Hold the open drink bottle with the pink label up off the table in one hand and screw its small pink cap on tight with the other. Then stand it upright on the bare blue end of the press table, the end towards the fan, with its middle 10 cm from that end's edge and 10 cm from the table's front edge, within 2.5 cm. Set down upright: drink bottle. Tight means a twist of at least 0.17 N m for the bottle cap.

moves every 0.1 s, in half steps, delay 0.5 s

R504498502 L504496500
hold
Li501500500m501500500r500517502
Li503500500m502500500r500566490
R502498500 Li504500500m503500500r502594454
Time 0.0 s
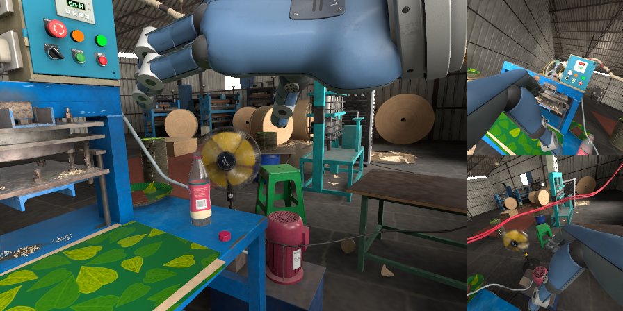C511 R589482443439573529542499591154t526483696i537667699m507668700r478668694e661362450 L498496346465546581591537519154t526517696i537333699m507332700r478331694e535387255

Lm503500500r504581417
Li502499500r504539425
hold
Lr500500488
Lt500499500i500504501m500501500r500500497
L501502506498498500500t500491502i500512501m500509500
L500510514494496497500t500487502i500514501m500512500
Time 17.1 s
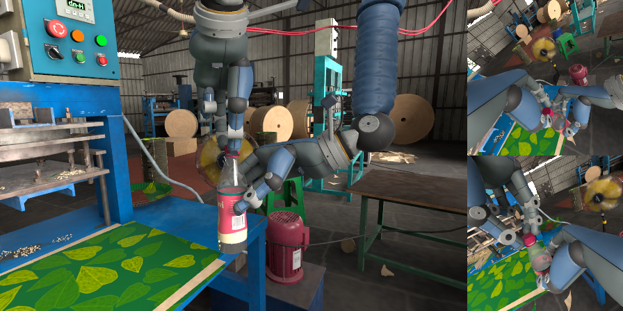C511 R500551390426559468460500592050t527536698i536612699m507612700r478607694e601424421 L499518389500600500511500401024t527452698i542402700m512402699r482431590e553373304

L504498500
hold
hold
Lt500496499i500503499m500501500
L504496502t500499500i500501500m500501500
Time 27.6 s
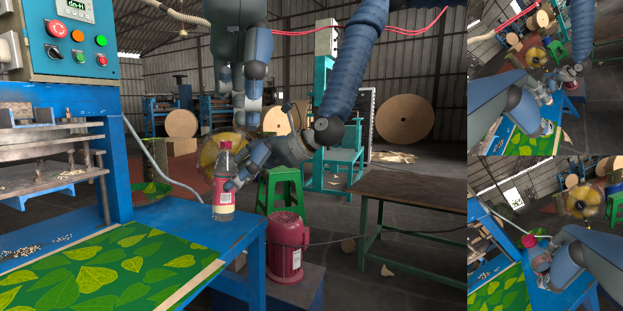C511 R494555440422560482479502598049t525537698i537612700m507612699r478607694e609427441 L508505381500600500506500400057t527467698i541384700m511384699r482435606e561361294

hold
R504500500 L502498500
hold
hold
hold
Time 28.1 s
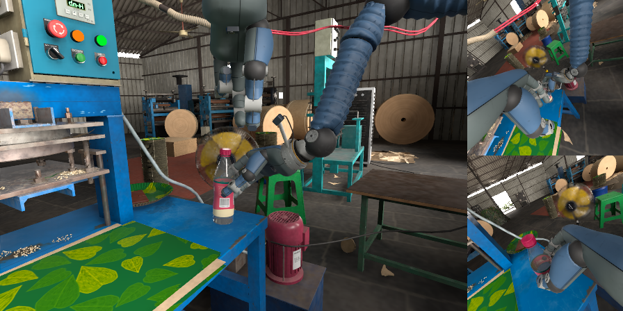C511 R493562449421560489488502599049t526537698i537612700m507611699r478607694e608435440 L508505381500600500506500400057t527467698i541384700m511384699r482435606e561361294

hold
hold
L502498500
hold
hold
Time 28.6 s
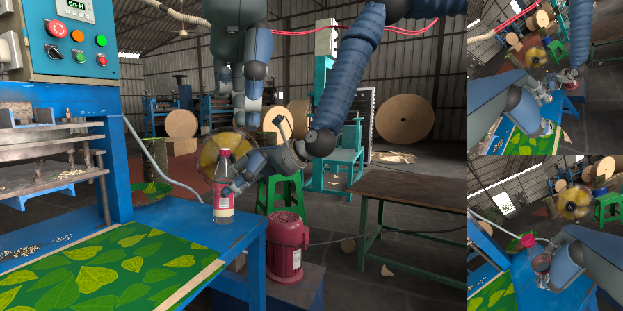C511 R493562449421560490489502599049t526537698i537612700m508611699r478607694e608435440 L508505381500600500506500400057t527467698i541384700m511384699r482435606e561361294

R504502498t502513497i500491498m500496499
Rt500502500i500498500m500499500
R504500498t500499500i500501500m500501500r500501500
R504500498t500498500i500503500m500503500r500503500
Rt500498500i500503500m500504500r500505500
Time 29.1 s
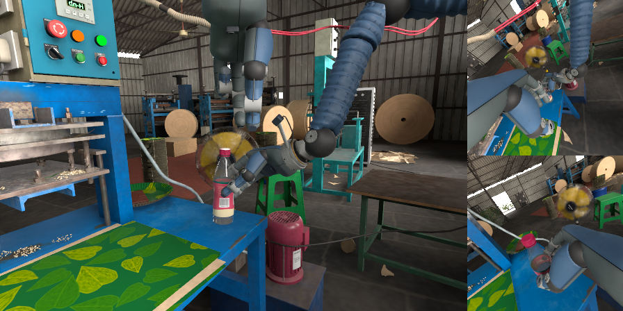C511 R493562449421560490489501599049t526537698i537612700m508611699r478607694e608435440 L508505381500600500506500400057t527467698i541384700m511384699r482435606e561361294

Rt500495500i500506500m500506500r500509500
Rt500486499i499514499m500514500r500516500
Rt500480500i499524499m500521501r500523500
hold
Ri500509500r500512500
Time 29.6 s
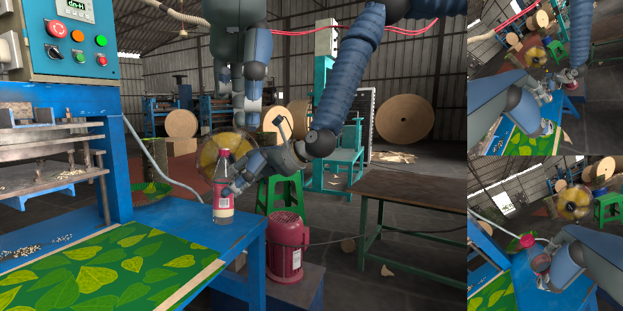C511 R493562449421560490489502599055t527534698i537615700m507613699r478608694e608435440 L508505381500600500506500400057t527467698i541384700m511384699r482435606e561361294

Ri500499500r500505500
hold
hold
hold
hold
